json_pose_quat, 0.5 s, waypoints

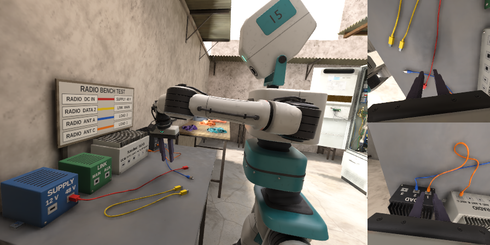R 641 -400 120, 40 0 -92, 1 100 0, 27. L 484 -36 93, -10 -24 -97, 99 -12 -7, 31. Base. Camera 230 774 397, 22 -96 -14, -97 -24 8
{"right": {"position": [0.641, -0.400, 0.120], "rotation": [0.205, 0.005, 0.979, 0.000], "gripper": 0.027}, "left": {"position": [0.484, -0.036, 0.093], "rotation": [0.055, 0.739, 0.661, -0.116], "gripper": 0.031}, "base": [0.000, 0.000, 0.000]}

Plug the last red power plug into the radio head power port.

{"right": {"position": [0.642, -0.401, 0.120]}, "left": {"position": [0.430, -0.156, 0.064], "rotation": [0.087, 0.886, 0.416, -0.187]}}
